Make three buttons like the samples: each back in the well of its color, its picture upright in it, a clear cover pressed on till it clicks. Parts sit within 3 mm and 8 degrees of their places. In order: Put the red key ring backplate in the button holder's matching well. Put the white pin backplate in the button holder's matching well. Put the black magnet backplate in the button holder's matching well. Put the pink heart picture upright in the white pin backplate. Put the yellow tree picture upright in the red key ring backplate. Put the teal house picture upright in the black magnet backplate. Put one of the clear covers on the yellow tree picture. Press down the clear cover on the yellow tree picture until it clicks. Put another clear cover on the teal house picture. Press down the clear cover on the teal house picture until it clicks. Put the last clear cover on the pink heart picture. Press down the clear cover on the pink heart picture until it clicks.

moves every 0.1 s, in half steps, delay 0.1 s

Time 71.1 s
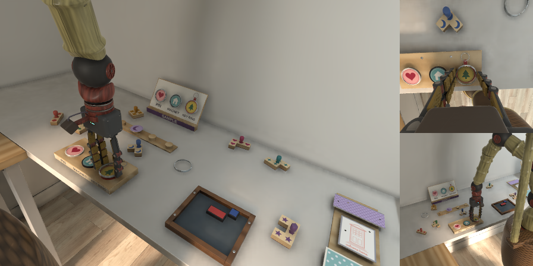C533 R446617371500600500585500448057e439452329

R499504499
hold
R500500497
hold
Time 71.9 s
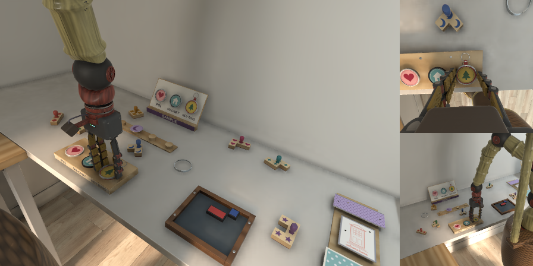C533 R446618371500600500585500448057e439453330

hold
hold
hold
hold
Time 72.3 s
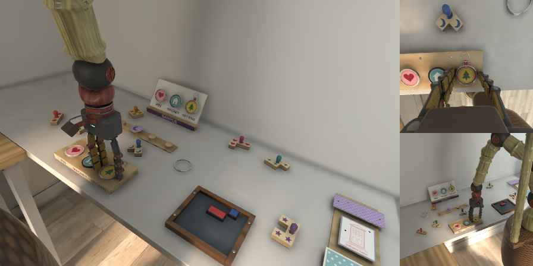C533 R446618371500600500585500448065e439452331

hold
hold
R500486497500500500489
R500478497500500500476
R500482497
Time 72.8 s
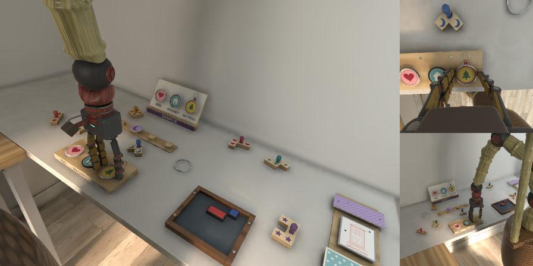C533 R446617371500600500585500448065e439451330

hold
hold
hold
hold
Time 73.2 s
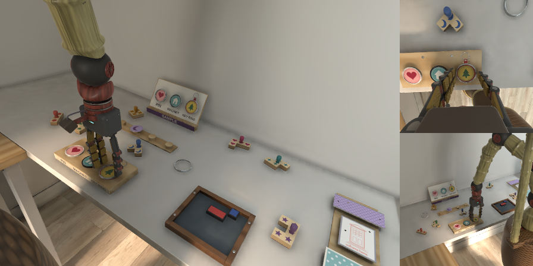C533 R446616371500600500585500448053e439451329

hold
hold
hold
R500502497
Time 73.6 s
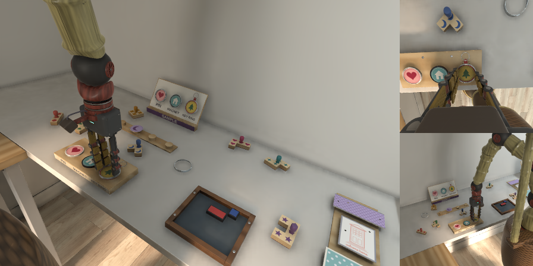C533 R446616371500600500585500448041e439451329

R500506497
R500508497
R500508497
R502514496
